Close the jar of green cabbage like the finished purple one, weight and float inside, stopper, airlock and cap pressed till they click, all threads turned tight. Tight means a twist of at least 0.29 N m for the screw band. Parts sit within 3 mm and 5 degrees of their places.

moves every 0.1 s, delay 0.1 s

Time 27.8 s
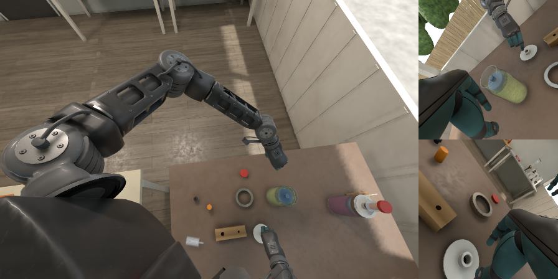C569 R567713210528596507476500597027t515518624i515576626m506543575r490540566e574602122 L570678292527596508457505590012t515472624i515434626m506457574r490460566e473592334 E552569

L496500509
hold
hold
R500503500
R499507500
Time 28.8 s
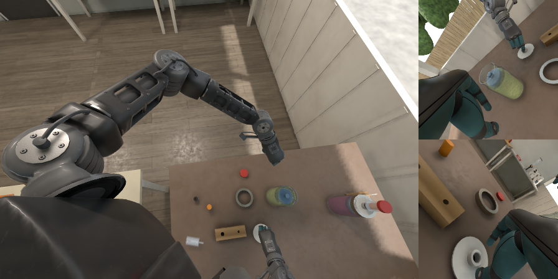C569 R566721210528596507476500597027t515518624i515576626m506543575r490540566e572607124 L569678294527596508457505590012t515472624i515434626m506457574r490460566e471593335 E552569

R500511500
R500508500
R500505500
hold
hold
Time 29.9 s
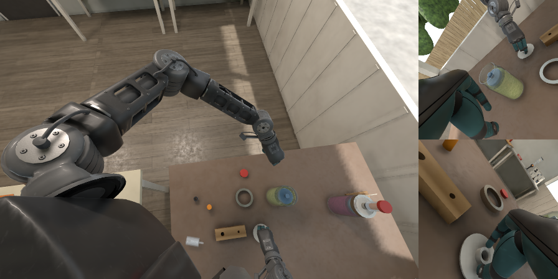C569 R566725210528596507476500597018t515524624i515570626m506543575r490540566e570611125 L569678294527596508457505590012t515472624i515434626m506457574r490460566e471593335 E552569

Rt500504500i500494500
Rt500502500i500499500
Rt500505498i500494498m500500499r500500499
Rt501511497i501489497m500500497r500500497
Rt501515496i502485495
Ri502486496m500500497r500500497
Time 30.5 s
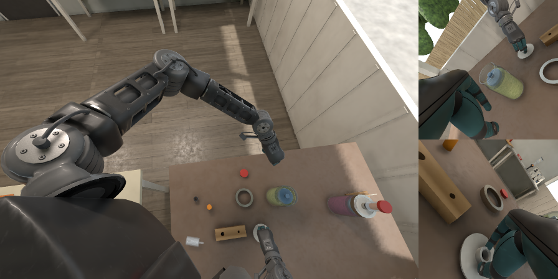C569 R566725210528596507476500597013t515527624i515565625m506543573r490540565e570611125 L569678294527596508457505590012t515472624i515434626m506457574r490460566e471593335 E552569

Rm500500497r500500497
Rt502515496m500500497r500500497
Rm500500497r500500497
hold
Rm500500497r500501497
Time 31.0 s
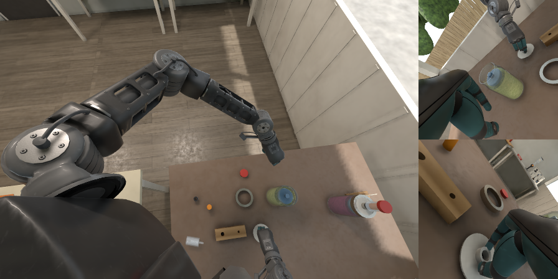C569 R566725210528596507476500597012t514527624i515565625m506544568r490540559e570611125 L569678294527596508457505590012t515472624i515434626m506457574r490460566e471593335 E552569

R500496500
R500490501m500500497r500501498
R502481503
R503471507m500501498r500501499
R507460512
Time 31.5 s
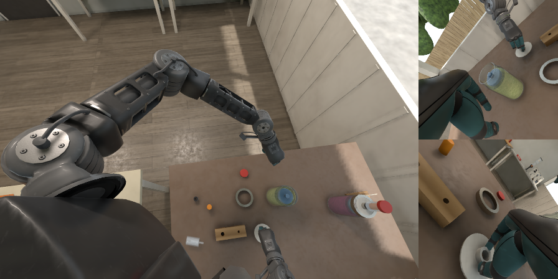C569 R567719211528596507476500597012t514527624i515565625m507544564r490542557e572608124 L569678294527596508457505590012t515472624i515434626m506457574r490460566e471593335 E552569

R509452516
R511447521
R512444523
R513443525
R513445525e513472506
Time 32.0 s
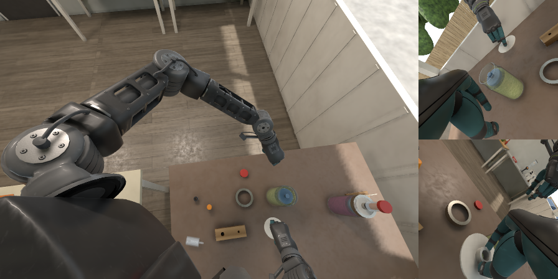C569 R573692221528596507476500597012t514527624i515565625m506545563r490543556e580593124 L569678294527596508457505590012t515472624i515434626m506457574r490460566e471593335 E552569

R514453528
R517463532
R520479537
R522494542
R522506542
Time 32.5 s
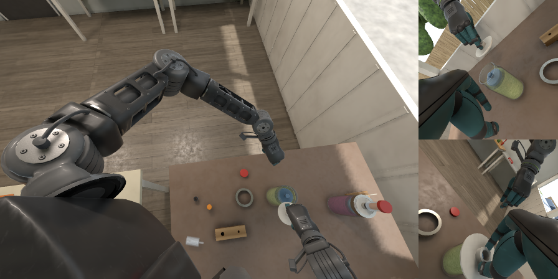C569 R582673239528596507476500597012t514527624i515565625m506545563r490543556e587583132 L569678294527596508457505590012t515472624i515434626m506457574r490460566e471593335 E552569

R519512538
R514512527
R509508517
R505504508
hold
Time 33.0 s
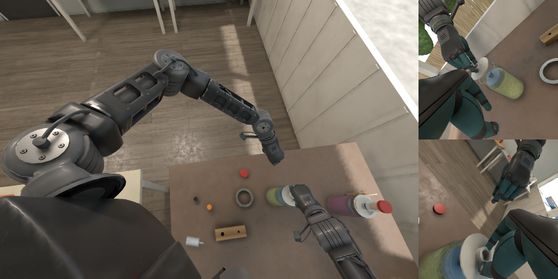C569 R590678254528596507476500597012t514527624i515565625m506545563r490543556e593587149 L569678294527596508457505590012t515472624i515434626m506457574r490460566e471593335 E552569

hold
hold
R500502499
R500505499
R500507499
R499508499501500501500
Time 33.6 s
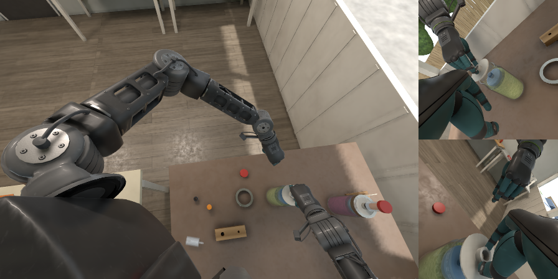C569 R590679254528596507477500597012t514527624i515565625m506545563r490543556e592588150 L569678294527596508457505590012t515472624i515434626m506457574r490460566e471593335 E552569

R500509499
R500510499
R500509500
R500507500
R500505499
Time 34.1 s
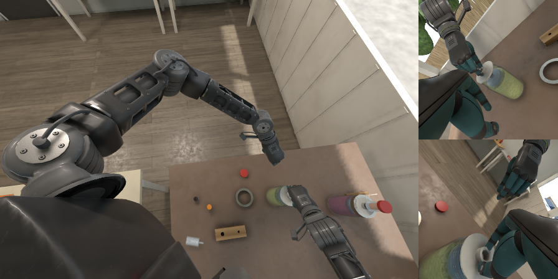C569 R590684253527596508476499597012t514527624i515565625m506545563r490543556e592591150 L569678294527596508457505590012t515472624i515434626m506457574r490460566e471593335 E552569

R500503500t502511497i502490497
Rt500504499i500497499
Rt500499500i500501500
Rt500497500i500503500
Rt500495500i500505500
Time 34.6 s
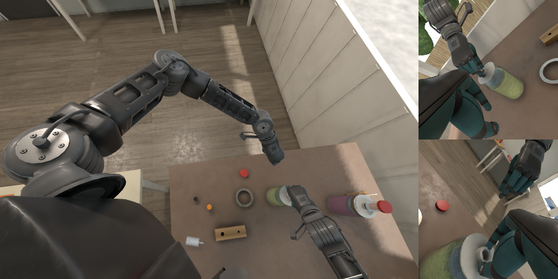C569 R590685253527596508477499597014t514526624i515566625m506545563r490543556e592592150 L569678294527596508457505590012t515472624i515434626m506457574r490460566e471593335 E552569

Rt500493500i500508500m500499505r500499504
Ri500506500m500500506r500499505
Rt501498500m500500506r500499505
Rm500500506r500499505
Rr500499505
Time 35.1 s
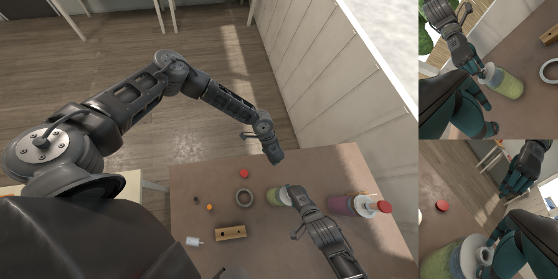C569 R590685253527596508477499597025t515519624i515574625m506544570r490541562e592592150 L569678294527596508457505590012t515472624i515434626m506457574r490460566e471593335 E552569

Rm500500503
hold
hold
R500496500t500497500i500503500
R499492499e502493500
R496487499500499501500
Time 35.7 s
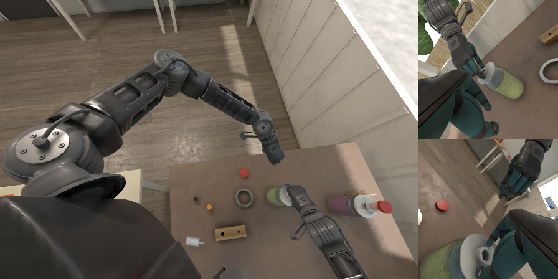C569 R590685253527596508477499597026t515519624i515575625m506544574r490540566e592591150 L569678294527596508457505590012t515472624i515434626m506457574r490460566e471593335 E552569

R492484500499498501500t500494500i500505500
R482487500499496503500t500482500i500517500
R473494500499494504500t500472499i500525499
R465508500498491505500i500521498
R460522500497489507500
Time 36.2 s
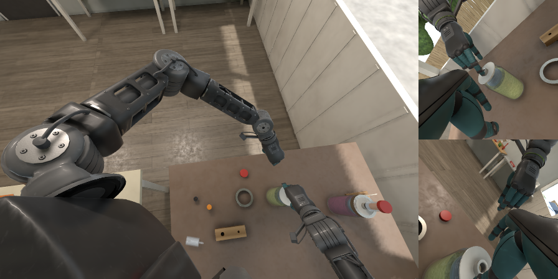C569 R580679253522597508470499595063t515494624i515599625m506544574r490540566e593587151 L569678294527596508457505590012t515472624i515434626m506457574r490460566e471593335 E552569

R460535501496488508500
R463544500496488507500
R464547500496488507500
R464547500496488507500e498504556
R469542501496490506500
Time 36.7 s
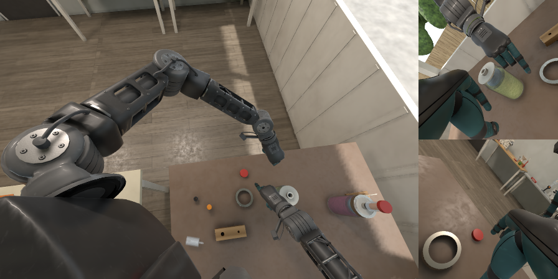C569 R559700253507600504449500586072t515488623i515605624m506544574r490540566e593592173 L569678294527596508457505590012t515472624i515434626m506457574r490460566e471593335 E552569

R475535501496492505500
R483525500497494503500
R490515500499496502500
R494507498
hold
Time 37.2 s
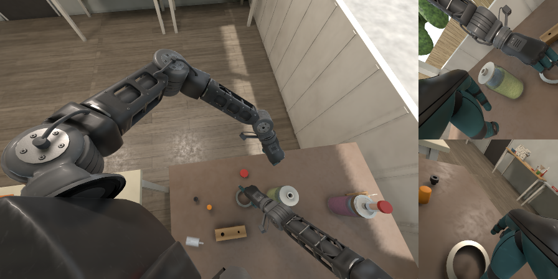C569 R549714253500600500439500579072t515488623i515605624m506544574r490540566e589589195 L569677294527596508457504590012t515472624i515434626m506457574r490460566e471592335 E552569

hold
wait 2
Lt500504501i500494500m500499502r500500501
Lt500521502i500475499m499495515r500499508
Lt498541497i500454491m497466538r498486535
Lt499551486i504451485m496436536r496444547
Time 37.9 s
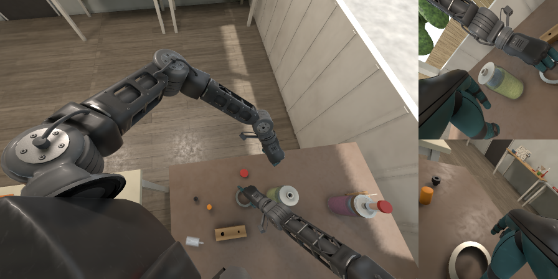C569 R548715253500600500439500579072t515488623i515605624m506544574r490540566e589590196 L569677294527596508457505590036t515486626i515417626m506454586r490460572e471593335 E552569

Lt499541482i503464483m498425514r495416527
Li505481489m501451497r500433503
Lt501509492m502475492
Lt501503496m501491496r502487493
hold
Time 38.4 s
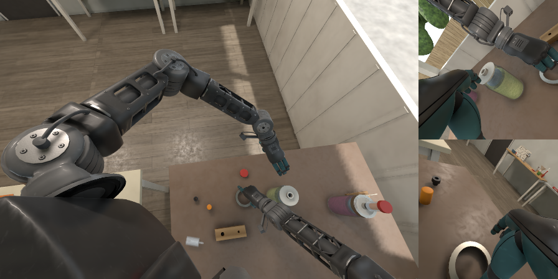C569 R548715253500600500439500579072t515488623i515605624m506544574r490540566e589590196 L569677294527596508457505590096t514535608i521370608m504372609r487375608e471593335 E552569

hold
hold
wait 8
R500504499
R500508499
R499513498e495510504
